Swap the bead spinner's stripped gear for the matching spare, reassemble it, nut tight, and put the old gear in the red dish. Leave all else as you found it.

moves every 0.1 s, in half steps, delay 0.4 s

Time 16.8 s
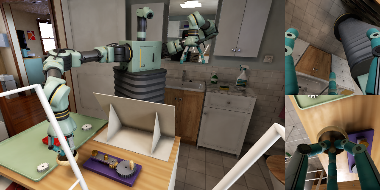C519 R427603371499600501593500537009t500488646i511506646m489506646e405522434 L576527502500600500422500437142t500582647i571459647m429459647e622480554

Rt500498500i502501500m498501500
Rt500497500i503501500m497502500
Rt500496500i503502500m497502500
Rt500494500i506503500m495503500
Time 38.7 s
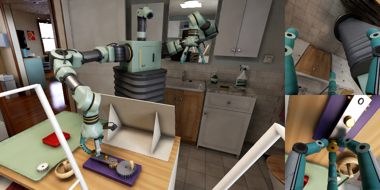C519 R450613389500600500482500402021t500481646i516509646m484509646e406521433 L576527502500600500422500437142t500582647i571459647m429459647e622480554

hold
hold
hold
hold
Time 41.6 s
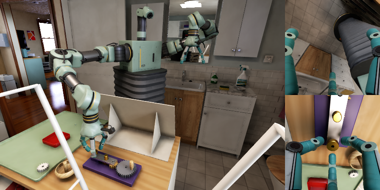C519 R450611389500600500416500446041t500471647i525514646m475514646e405522434 L576527502500600500422500437142t500582647i571459647m429459647e622480554

R499496504500672500500
R500496503500672500500
R500498503500670500500e506502495
R500498503500670500500
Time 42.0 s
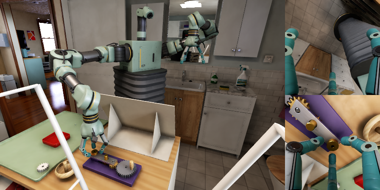C519 R450611389500600500405500532041t500471647i525514646m475514646e405522434 L576527502500600500422500437142t500582647i571459647m429459647e622480554

R500496503500670500500
R500496503500672500500
R499496504500672500500
R499498504500672500500
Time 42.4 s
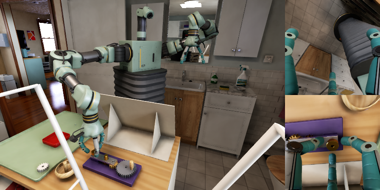C519 R450612389500600500466500594041t500471647i525514646m475514646e405523434 L576527502500600500422500437142t500582647i571459647m429459647e622480554

R499498504500670500500
R500498503500670500500t500502500i499499500m501500500e506502495
R500498503500670500500t500506498i493496498m506497498
R500500503500672500500t500502500i499499500m501500500
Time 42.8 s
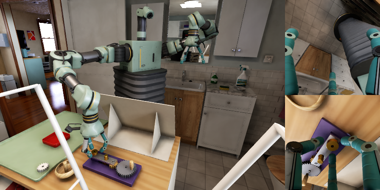C519 R450612389500600500553500585041t500471647i525514646m475514646e404523435 L576527502500600500422500437142t500582647i571459647m429459647e622480554

R500502503500672500500t500506498i493496498m507496498
R500502503500644500500t500501501i499500501m500500501
R500502503500596500500t500503501i498499501m502499501
Rt500502501i498499501m501499501
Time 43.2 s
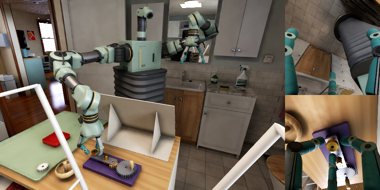C519 R450612389500600500599500512034t500475646i521512646m478513645e404524435 L576527502500600500422500437142t500582647i571459647m429459647e622480554

Rt500505500i497498501m503498501
R500496503t500505500i496498500m503498500
Rt500501500i496498500m504498500
Rt500499500i499500500m502499500
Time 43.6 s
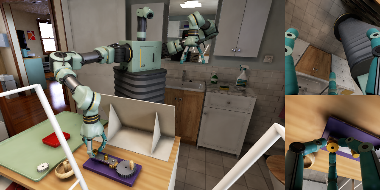C519 R450613389500600500583500444029t500478647i519511646m480512646e404525435 L576527502500600500422500437142t500582647i571459647m429459647e622480554

Rt500506497i493496496m506496497
Rt500512495i487492493m512493494
Rt500515493i483490490m516491491
R500496503498474499500
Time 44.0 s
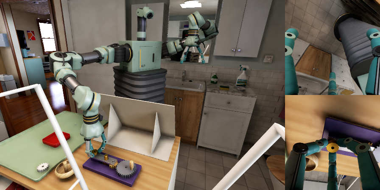C519 R450613389500600500580500440022t500481646i516509646m483509646e404525435 L576527502500600500422500437142t500582647i571459647m429459647e622480554

R500496503498426499500
R500494503500380500500t500513494i484490491e506494495
R500494503500350500500
R502494504500336500500
R502494504500330500500
R502494504500330500500
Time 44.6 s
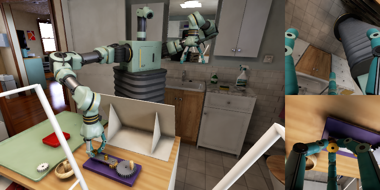C519 R450613389500600500590500456021t500482646i516510646m483509646e404525435 L576527502500600500422500437142t500582647i571459647m429459647e622480554

R502494504498328499500
R502494504498330499500i485489491m516494492e507492493
R502494504498328499500
R502494504500328500500
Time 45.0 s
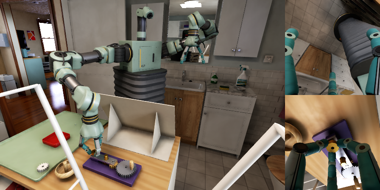C519 R450613389500600500592500538021t500482646i515510646m483508646e404524434 L576527502500600500422500437142t500582647i571459647m429459647e622480554

R501494506499328502500
R501494506499330502500
R501494506500330500500
R499494504500330500500
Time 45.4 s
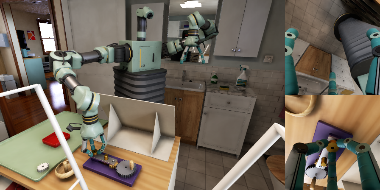C519 R450613388501600500528500596021t500482646i516509646m483509646e405523434 L576527502500600500422500437142t500582647i571459647m429459647e622480554

R499494504500328500500
R499494504500328500500e507490493
R499494504500328500500
R499494504500330500500
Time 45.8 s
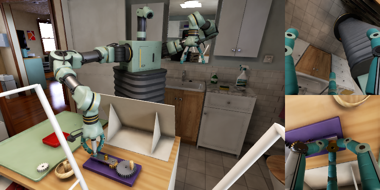C519 R450613388500600500442500582021t500482646i516509646m484509646e405523434 L576527502500600500422500437142t500582647i571459647m429459647e622480554

R499494504500330500500
R500494503500330500500
R500494503500328500500
R500494503500328500500
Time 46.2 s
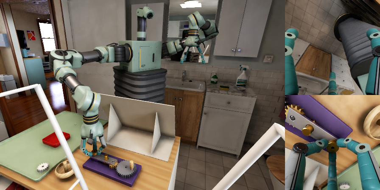C519 R450613389500600501400500505021t500482646i516509646m484509646e406521433 L576527502500600500422500437142t500582647i571459647m429459647e622480554

R500494503500328500500
R500494503500356500500e506492495
R500494503500404500500
hold
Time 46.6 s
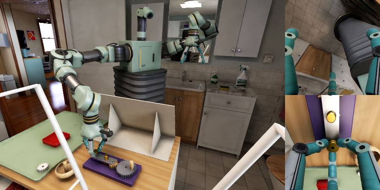C519 R450613389499600500434500425021t500482646i516509646m484509646e406521433 L576527502500600500422500437142t500582647i571459647m429459647e622480554

hold
hold
hold
hold
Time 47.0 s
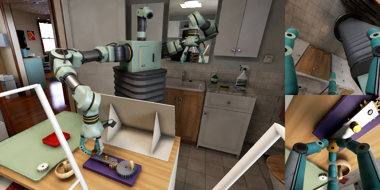C519 R450613389500600500498500400021t500482646i516509646m483509646e406520433 L576527502500600500422500437142t500582647i571459647m429459647e622480554

Rt500507497i492494496m508496496
Rt500501500i499500500m501500500
Rt500499500i501501500m499501500
Rt500497500i502501500m498501500
Rt500497499i503501499m497502499
Rt500495500i505502500m496503500
hold
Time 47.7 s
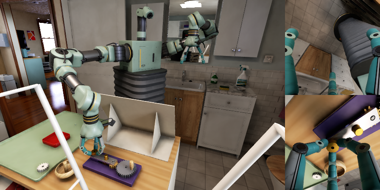C519 R450612389499600500503500400024t500480647i517510647m482510647e406520433 L576527502500600500422500437142t500582647i571459647m429459647e622480554

Ri503502500
R499496504500526500500t500496500i504503500m497502500
R499494504500574500500
R499492504500620500500
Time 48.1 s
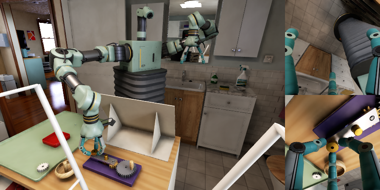C519 R450612389499600500503500400033t500475647i521512647m478513646e406520433 L576527502500600500422500437142t500582647i571459647m429459647e622480554

R500492503500650500500
R500492503500664500500
R500492503500668500500
R499494504500670500500e502500497
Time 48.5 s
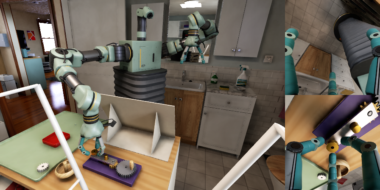C519 R450612389500600501475500403041t500472647i525514647m476514646e406521433 L576527502500600500422500437142t500582647i571459647m429459647e622480554

R500496503500670500500
R500496503500670500500
R500496503500672500500
R500496503499672502500
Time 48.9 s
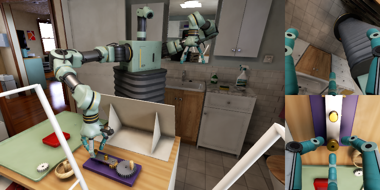C519 R450611389500600501410500456041t500471647i525515647m475514646e405521434 L576527502500600500422500437142t500582647i571459647m429459647e622480554

R499496504499672502500
R500496503500670500500
R499496504500670500500
R500496503500670500500e505502496
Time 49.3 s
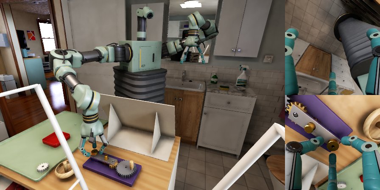C519 R450611389500600501410500543041t500471647i525515647m475514646e405522434 L576527502500600500422500437142t500582647i571459647m429459647e622480554

R500496503500672500500
R500496503500672500500
R500498503500672500500
R499498504500670500500
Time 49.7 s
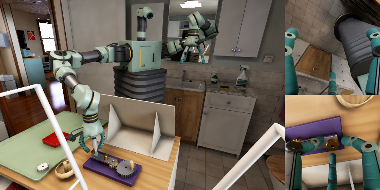C519 R450611389500600500477500597041t500471647i525515647m475514646e404523434 L576527502500600500422500437142t500582647i571459647m429459647e622480554

R500496503500670500500
R500498503500670500500t500502500i498499500m501499500e506502495
R500498503500670500500t500506498i492496497m507496498
R500502503500672500500t500502499i498499499m502499499
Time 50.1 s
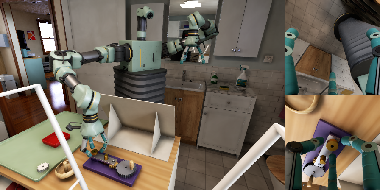C519 R450611389500600500570500571041t500471647i525515647m475514646e404523435 L576527502500600500422500437142t500582647i571459647m429459647e622480554

R500502503500672500500t500506498i493495497m507496497
R500502503500644500500t500502501i499499501m501499501
R500500503500596500500i499499502
Rt500501501i499500502m500500502
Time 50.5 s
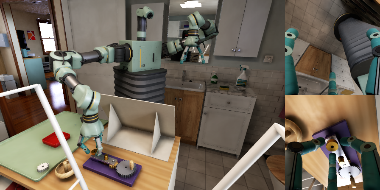C519 R450612389500600500600500500032t500475645i521512645m479512645e404524435 L576527502500600500422500437142t500582647i571459647m429459647e622480554

Rt500503501i497499501m502499501
Rt500504500i496498500m503498500
Rt500504500i496497500m504498500
Rt500500499i496497500m501500500
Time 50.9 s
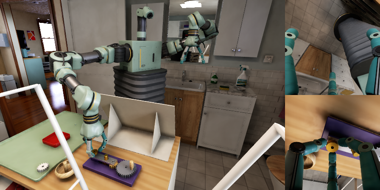C519 R450612389500600500582500442029t500478646i519511646m480511646e404525435 L576527502500600500422500437142t500582647i571459647m429459647e622480554

Rt500505498i494497497m506497497
Rt500509496i489494494m511493494
Rt500510496i489494493m512493494
R499496504500474500500
R499496504500426500500
R499496504500380500500
